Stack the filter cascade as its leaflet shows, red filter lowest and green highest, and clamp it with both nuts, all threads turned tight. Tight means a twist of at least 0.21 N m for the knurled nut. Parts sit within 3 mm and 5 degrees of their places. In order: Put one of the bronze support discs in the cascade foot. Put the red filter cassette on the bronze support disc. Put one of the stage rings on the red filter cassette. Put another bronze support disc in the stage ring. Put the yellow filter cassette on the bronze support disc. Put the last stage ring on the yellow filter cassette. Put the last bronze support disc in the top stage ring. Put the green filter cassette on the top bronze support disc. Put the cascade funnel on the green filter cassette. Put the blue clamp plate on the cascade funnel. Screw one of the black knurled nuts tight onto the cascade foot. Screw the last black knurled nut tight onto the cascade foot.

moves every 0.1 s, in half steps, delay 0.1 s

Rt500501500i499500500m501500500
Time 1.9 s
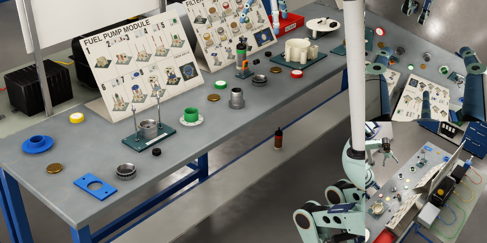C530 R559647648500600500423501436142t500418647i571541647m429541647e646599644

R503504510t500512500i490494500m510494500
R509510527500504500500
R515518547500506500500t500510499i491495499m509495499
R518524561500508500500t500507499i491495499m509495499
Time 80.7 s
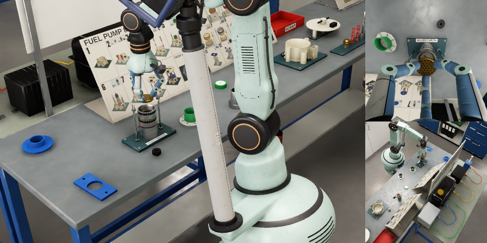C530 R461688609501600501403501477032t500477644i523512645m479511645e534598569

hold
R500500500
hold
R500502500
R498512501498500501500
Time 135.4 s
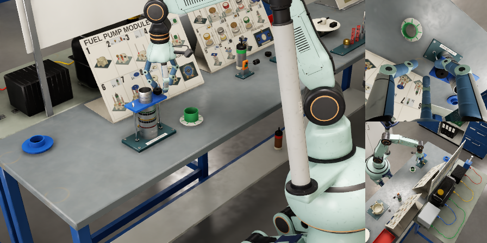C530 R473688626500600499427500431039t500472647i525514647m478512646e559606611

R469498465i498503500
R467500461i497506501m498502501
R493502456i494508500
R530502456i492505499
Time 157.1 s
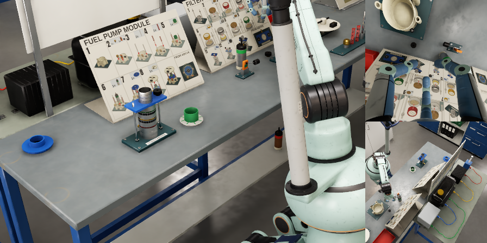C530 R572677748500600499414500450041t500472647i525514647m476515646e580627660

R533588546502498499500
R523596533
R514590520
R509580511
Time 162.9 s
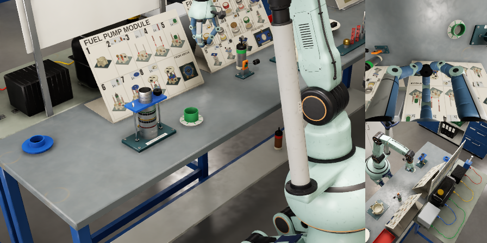C530 R509671670500600501402501479021t500483646i516509646m483510646e575601612

R432500419498508501500
R434500420498508501500
R433500418498508501500
R431500417498508501500
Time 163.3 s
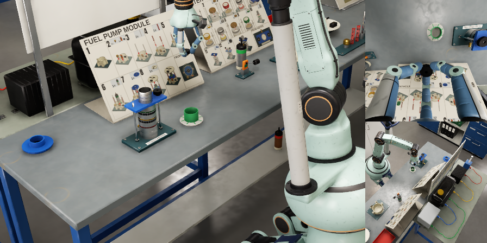C530 R494670652501600501401501485021t500483646i516509646m483510646e572602612

R431500417498508501500
R433500418498506501500
R434500420498506501500
R432500419498506501500
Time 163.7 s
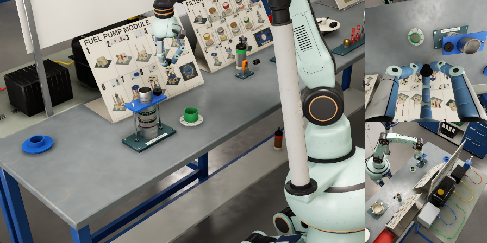C530 R477670631501600501400501491021t500483646i516509646m483510646e564604611

R431502417498506501500
R431504417498506501500
R434508420
R441514428499504503500
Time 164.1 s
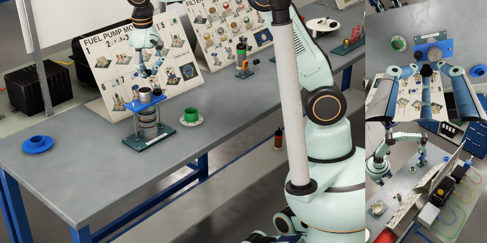C530 R462671613501600501400501496021t500483646i516509646m483510646e551610607

R450522439
R463532454498502501500
R478536473498502501500
R491536492
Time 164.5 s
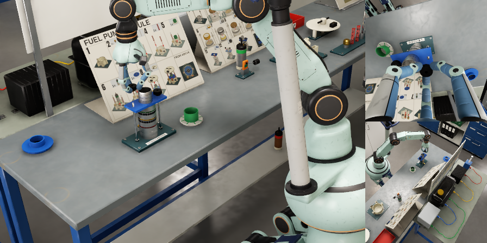C530 R452677601501600501400501498021t500483646i516509646m483510646e540616603

R500528500
hold
hold
R500500500
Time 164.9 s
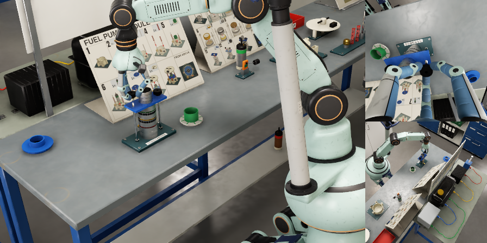C530 R452681600500600500400500498021t500483646i516509646m483510646e539616603

hold
R500506500
R501516497
R501522497
R501518497
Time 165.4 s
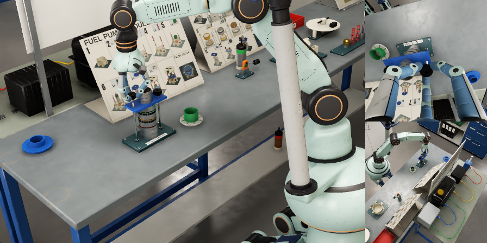C530 R452682600500600500400500498021t500483646i516509646m483510646e539616603

R500516500
R500516500
R500514500
hold
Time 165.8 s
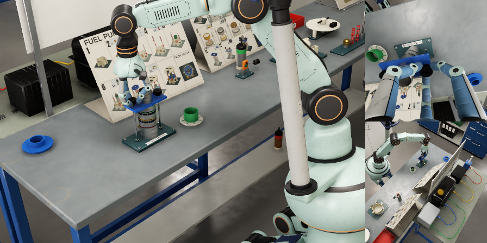C530 R452687600500600500400500498021t500483646i516509646m483510646e539616603

hold
hold
R500500500500522500500
R500500500500546500500i484493491m515490491
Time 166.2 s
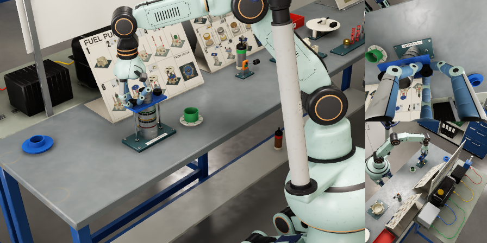C530 R452688600500600500400500500021t500483646i516509646m483510646e539616603

R500500500498556501500
R500500500498558501500
R500500500500558500500
R500498500500554500500
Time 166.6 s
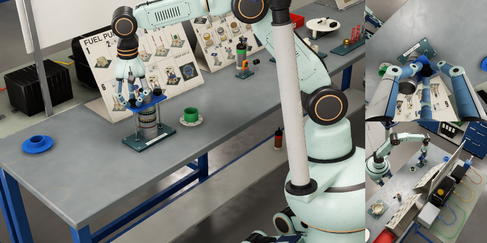C530 R452688600500600500409500542021t500483646i516509646m483510646e539616603

R500498500500534500500
R501500502500512500500
hold
hold
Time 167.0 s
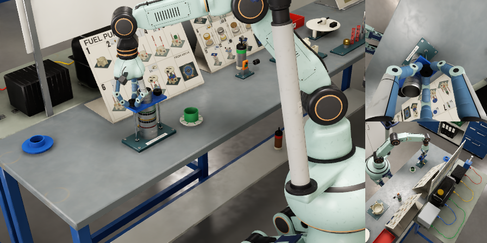C530 R452688600500600500420500560022t500483646i516509646m483510646e539616603

Rt500506497i491496496m508495496
Rt500501500i499500500m500500501
Rt500498500i502501500m498501500
Rt500496500i503502500m496502500
R500500500t500491500i507504500m493504500
Rt500491500i507504500m494503500
Rt500495500i505503500m497501500
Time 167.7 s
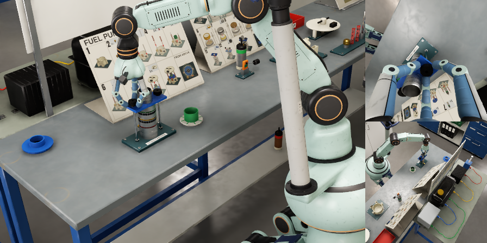C530 R452688600500600500420500560031t500478646i520512647m479512646e539616603

Ri502501500
R500500500500494500500
R498502501500482500500
R498502501500472500500
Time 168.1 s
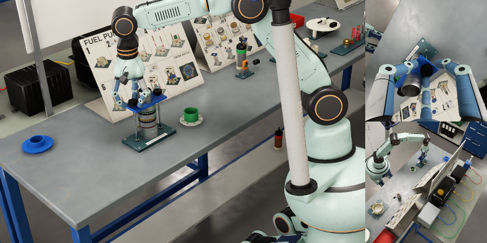C530 R452688600500600500418500557040t500472646i524514647m476514646e539616603

R499502503500470500500
R497500511500470500500
R491500525500470500500
R481500520500476500500
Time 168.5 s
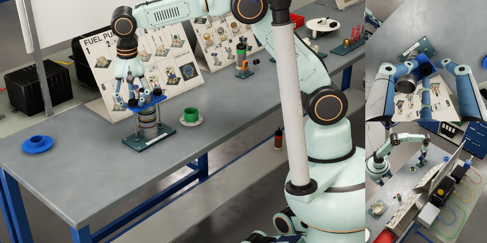C530 R451688602500600500407500536040t500472646i524514647m476514646e539616603

R473500492
R466500473t500501500
R457500469
R477502463t500512498
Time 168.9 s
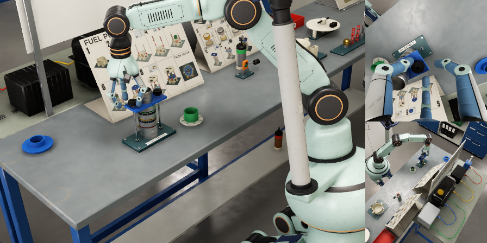C530 R446688600500600500404500528047t500462648i524514647m476514646e534620603

R520504450t500515497
R547500462t500507498
R543498499t500499500
R532500528m500499500
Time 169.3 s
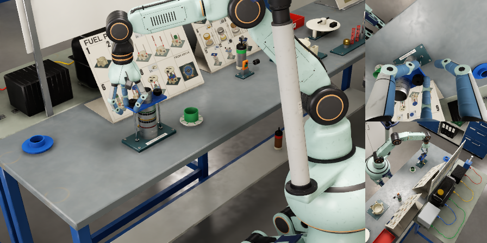C530 R449688592500600500404500529039t500475646i524514647m476515647e536618600

R534500536
R523500540m495489500
R487498546m497487499
R459500532m500495499
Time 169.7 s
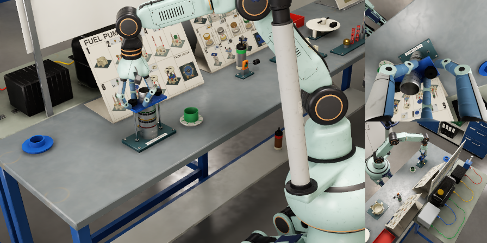C530 R454688600499600500404499529041t500472646i525514647m475515647e542614603

R456502499m501500500
R464500477
R458500471m501502501
R475504464t500511498
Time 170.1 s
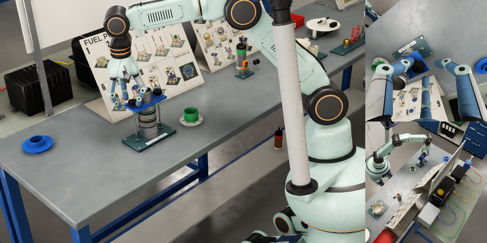C530 R446688600500600500404501529047t500462648i525514647m476513646e534620603

R519504448t500514497
R548498459
R545496498t500500499
R532500528t500497501
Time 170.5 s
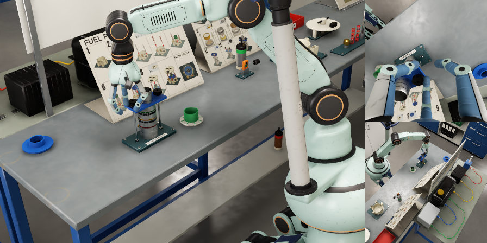C530 R450688592499600500404499529039t500475646i525514647m477518647e536618600

R535502538m497493499
R522500543m493489500
R488498548m494485500
R459500532
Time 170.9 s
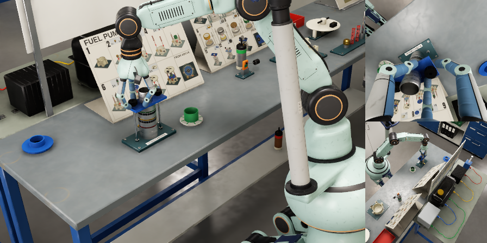C530 R454688600499600500404499529041t500472647i525514647m476515647e542614603

R457502501m501500500
R464500477
R458500471t500506498
R474502462t500511497
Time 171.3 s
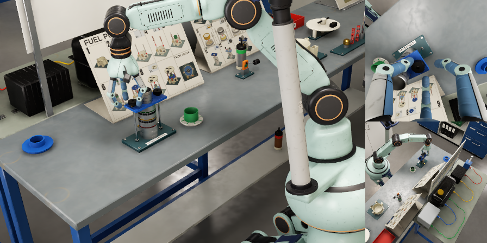C530 R446688600500600500404501529047t500462649i525514647m476513647e534620603

R517502449t500515497
R549500461t500507498
R544498501t500500501
R532500528t500497501
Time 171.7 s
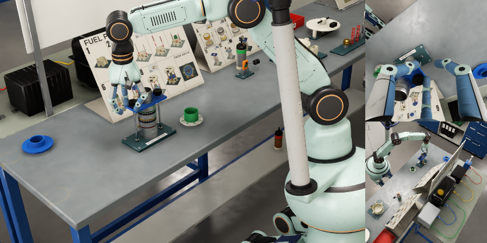C530 R450688592499600500404499529039t500475646i525514647m477518647e536618600

R534502536m498495500
R521500541m495492501
R487498546m497488500
R459500532m499493499
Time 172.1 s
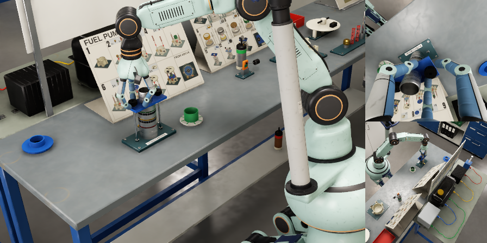C530 R454688599499600500404499529042t500472647i525514647m476519647e542614603

R457502501m500497500
R464500477m500500499
R457500469t500506498m500501500
R475504464t500511497m500501500
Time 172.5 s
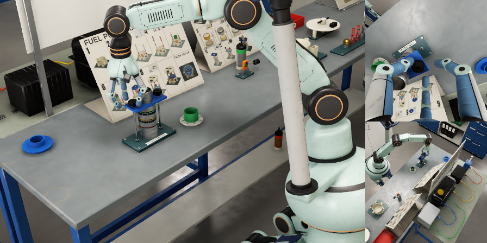C530 R446688600500600500404501529047t500462649i525514647m476513646e534620603

R520504450t500514497
R549498461
R543496499t500500501
R532500528t500497501
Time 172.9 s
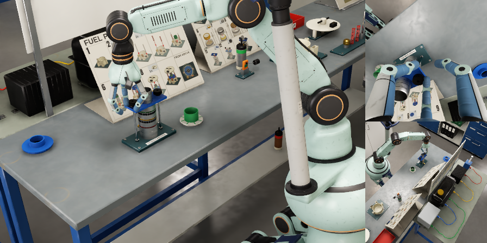C530 R450688592499600500404499529040t500475646i525514647m477518647e536618600

R534502536
R521500541m493489501
R485498547m496486500
R459500532
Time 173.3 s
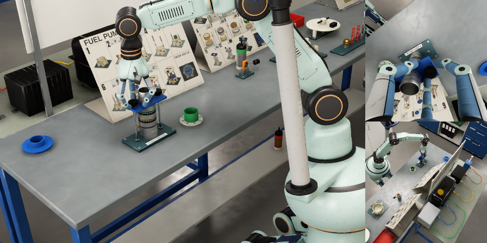C530 R454688599499600500404499529042t500472647i525514647m475518647e542614603

R459502500m501500500
R464500477
R458500471
R459502477t500511498
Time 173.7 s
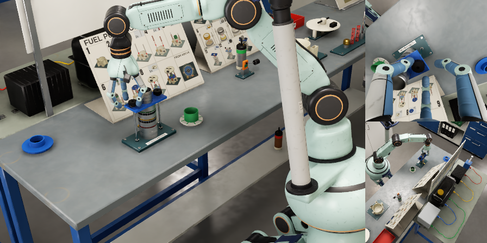C530 R447688601500600500404500529047t500463649i525514647m475513647e534620603

Rt500514497
Rt500512497
R501500502
R500500500
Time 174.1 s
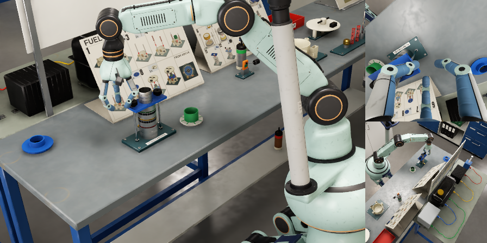C530 R442688598500600500404500529038t500476646i525514647m475514647e529624601

R514500483t500497501
R542500456t500495501
R554500461t500495501
R543498499
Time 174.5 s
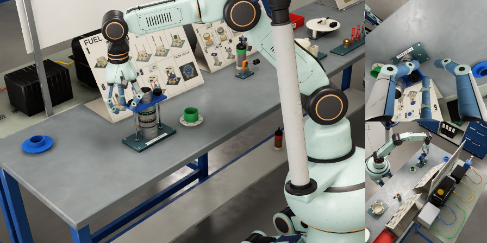C530 R446688594500600500404500529039t500475646i525514647m475514647e533620600

R530500529
R535502538
R522500543m492490501
R489498550m493485500
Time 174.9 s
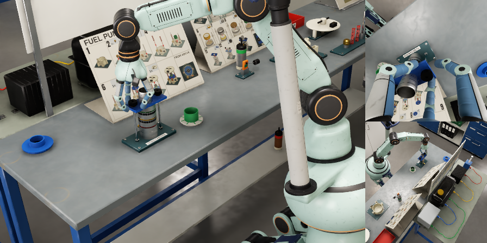C530 R454688598499600500404499528043t500472646i525514647m478523647e541615602

R460500534m498493499
R456502499m501499500
R464500477m501502500
R457500469t500506499m501502500
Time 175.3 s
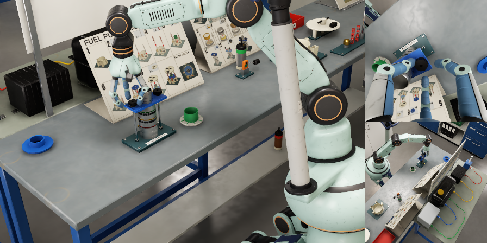C530 R448688603500600500404501529044t500466648i525514647m474512647e536619604

R474502462t500511498
R520504450t500514497
R549500461
R544496501t500499500
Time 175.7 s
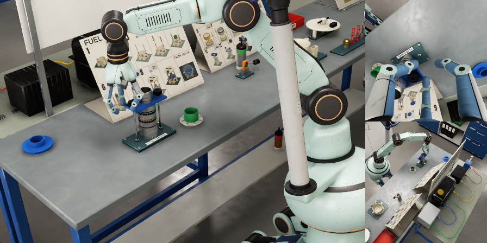C530 R447689593500600500404500529039t500474646i525514647m475514647e533621600

R532500528m500499500
R534500536
R521498541m494489501
R486498549m497486500
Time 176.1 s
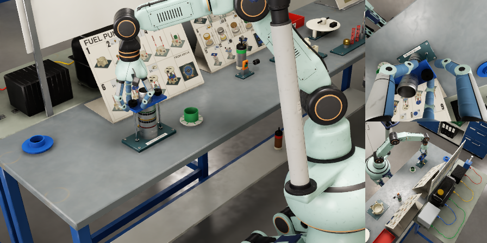C530 R454688598499600500404499529043t500473646i525514647m476522647e541615602

R460502534m500494499
R458502498m501500499
R463500475
R458500471
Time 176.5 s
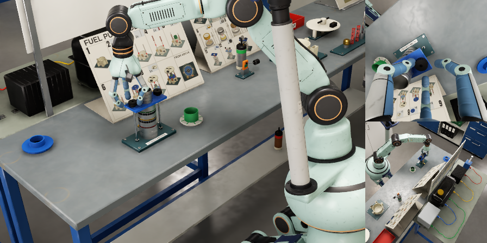C530 R448688603500600500404501529044t500467648i525514647m475512646e536619604

R475502464t500510498
R518504451t500513497
R547500462
R545496498t500501500
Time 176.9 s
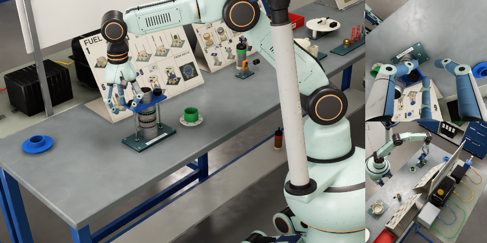C530 R447689593500600500404500529039t500474646i525514647m476514646e533621600

R532500528t500498501
R534502536
R521498541m494489501
R487498546t500499500m496486500
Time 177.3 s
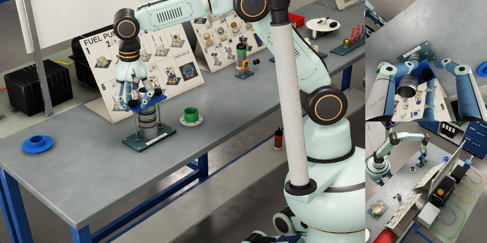C530 R454688598499600500404499529043t500473647i525514647m476522647e541615602

R459500532
R457502501m501500500
R464500477
R458500471t500507499m501502500
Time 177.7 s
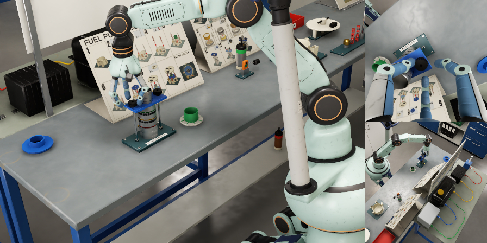C530 R448688603500600500404501529044t500466648i525514647m475512646e536619604

R477504463t500511498
R520504450t500514497
R547498462
R543496499t500500499
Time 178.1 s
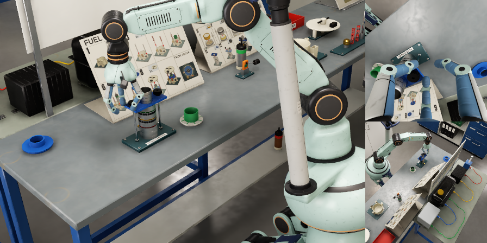C530 R447688593500600500404500529039t500474646i525514647m476514647e533620600

R532500528t500497501
R534502536t500497501
R521500541m494489501
R487498546m496486500
